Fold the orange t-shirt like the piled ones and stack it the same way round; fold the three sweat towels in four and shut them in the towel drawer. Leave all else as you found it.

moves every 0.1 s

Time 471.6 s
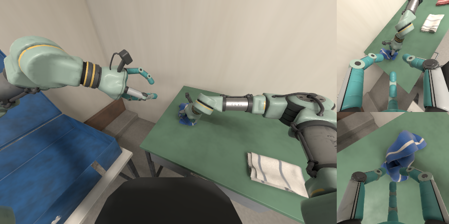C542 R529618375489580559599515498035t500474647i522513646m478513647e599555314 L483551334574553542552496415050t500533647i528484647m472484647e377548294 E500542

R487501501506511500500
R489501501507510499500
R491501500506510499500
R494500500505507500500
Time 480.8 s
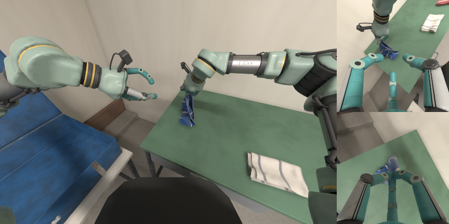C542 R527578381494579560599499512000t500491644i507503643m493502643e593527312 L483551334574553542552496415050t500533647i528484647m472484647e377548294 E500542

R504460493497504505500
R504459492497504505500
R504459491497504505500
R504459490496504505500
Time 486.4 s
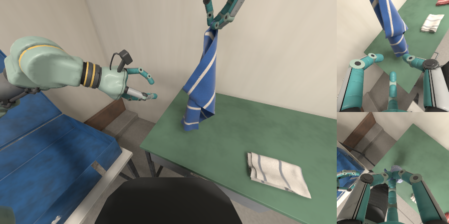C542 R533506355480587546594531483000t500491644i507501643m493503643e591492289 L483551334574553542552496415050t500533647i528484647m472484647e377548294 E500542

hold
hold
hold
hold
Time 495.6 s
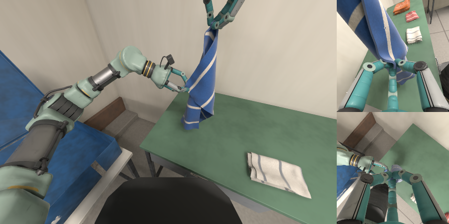C542 R533506354479587546594531483000t500491644i507501643m493502643e591491289 L518560354589546496499493400000t500511644i505496642m494496642e412560319 E500542

L499499498
hold
hold
L500499498
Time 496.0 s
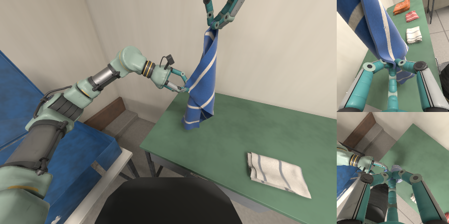C542 R533506354479587546594531483000t500491644i507501643m493502643e591491289 L518560354589546496499493400000t500511644i505496642m494496642e412560319 E500542

L500499497
hold
hold
hold
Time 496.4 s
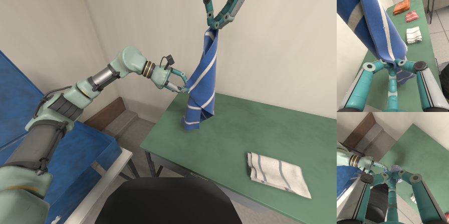C542 R533506354479587546594531483000t500491644i507501643m493502643e591491289 L518560354589546496499493400000t500511644i505496642m494496642e412560319 E500542

L499498498
hold
hold
hold
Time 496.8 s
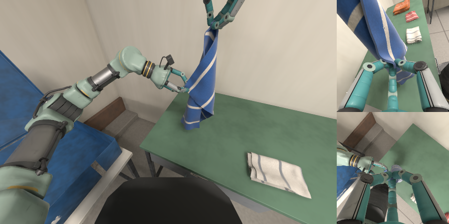C542 R533506354479587546594531483000t500491644i507501643m493502643e591491289 L518560354589546496499493400000t500511644i505496642m494496642e412560319 E500542

hold
hold
hold
hold
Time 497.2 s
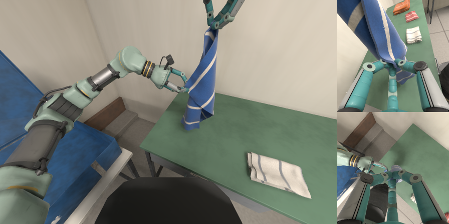C542 R533506354479587546594531483000t500491644i507501643m493502643e591491289 L518560354589546496499493400000t500511644i505496642m494496642e412560319 E500542

hold
hold
hold
hold
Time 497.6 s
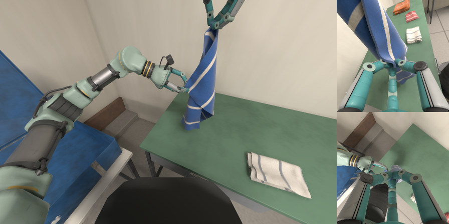C542 R533506354479587546594531483000t500491644i507501643m493502643e591491289 L517560354589546496499493400000t500511644i505496642m495496642e412560319 E500542

hold
hold
hold
hold
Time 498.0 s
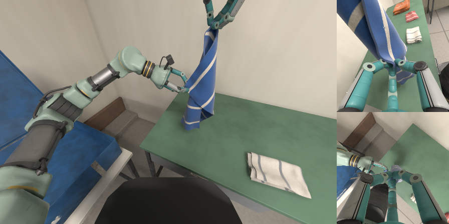C542 R533506354479587546594531483000t500491644i507501643m493502643e591491289 L518560354589546496499493400000t500511644i505496642m495496642e412560319 E500542

hold
hold
hold
hold
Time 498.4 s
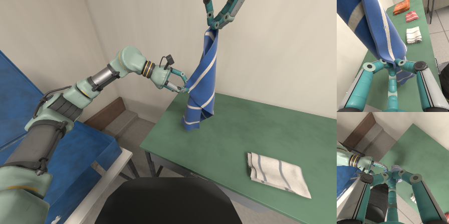C542 R533506354479587546594531483000t500491644i507501643m493502643e591491289 L518560354589546496499493400000t500511644i505496642m495496642e412560319 E500542

hold
hold
hold
hold
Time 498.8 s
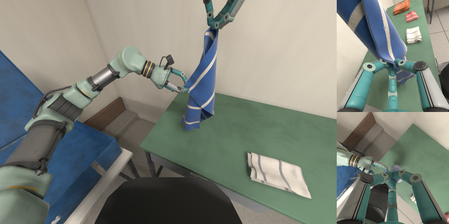C542 R533506354479587546594531483000t500491644i507501643m493502643e591491289 L518560354589546496499493400000t500511644i505496642m495496642e412560319 E500542

hold
hold
hold
hold
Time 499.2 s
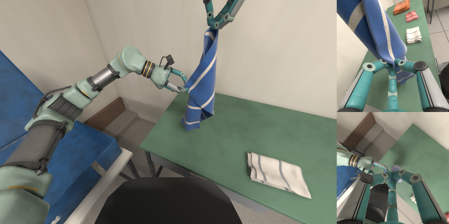C542 R533506354479587546594531483000t500491644i507501643m493502643e591491289 L518560354589546496499493400000t500511644i505496642m495496642e412560319 E500542

hold
hold
hold
R500499499499505502500 L498497497501498502500
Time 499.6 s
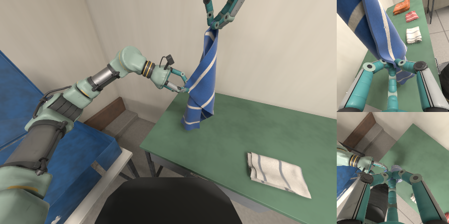C542 R533506354480587546593531483000t500491644i507501643m493502643e591491289 L518560354589546496499493400000t500511644i505496642m495496642e412560319 E500542

R501499500497510504500 L496495495501496504500
R501500500495514506500 L494492493500494505500
R501500501494516507500 L492491492500494506500
R500500501494516508500i469485471 L491490491500494507500
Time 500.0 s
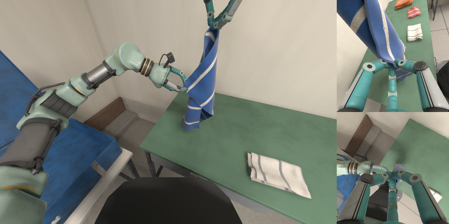C542 R533507355481588544587536467000t500491644i506500643m493503643e590491290 L516558352586551502506494400000t500511644i505496642m495496642e410557318 E500542

R500500502495516508500 L491490490500494507500
R501500502495516508500 L490489490500494507500
R502501502495517507500 L490489490500494507500
R501501502494517507500 L489488489500494506500
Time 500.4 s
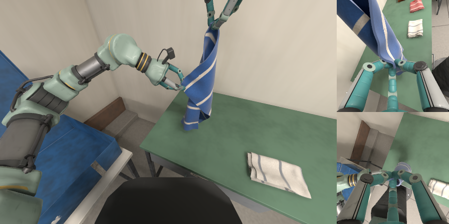C542 R533507356481589542576540450000t500491644i507500643m494503643e589492291 L512555349582557508513494401000t500511644i505496642m495495642e407550316 E500542

R501501502494516507500 L489488489500494506500
R501501503494516507500 L489487488500494507500
R501501503495516507500 L489486488500494507500
R502501503495517507500 L490486488500494507500
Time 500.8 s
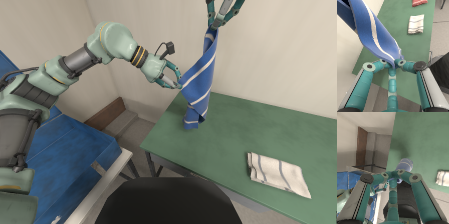C542 R534508357481590540562542434000t500492644i507499642m495504643e588492292 L509551346576563513520495402000t500511644i505496642m495495642e404543315 E500542

R502501503495517508500 L490486488500494507500
R502501503494516508500 L490486488500494507500
R501501503494516508500 L490486488500493507500
R501502503494516507500 L491486488500493506500
